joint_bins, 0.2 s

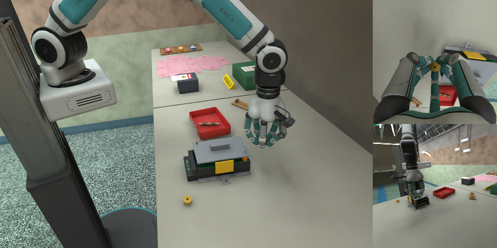R joints 42 46 89 0 45 -156, 504 -403 121, 1 0 -100, -39 92 0, 21, tips 0 -19 146, 17 -6 146, 11 15 146, -11 14 146, -18 -6 146. Torso joints 796. Base. Camera 63 -825 555, 36 77 -52, 88 -47 -9

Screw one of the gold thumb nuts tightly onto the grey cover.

131 113 154 127 118 102 9 128 130 127 125 129 127 126 126 127 129 126 127 130 129 127 128 128 128 128
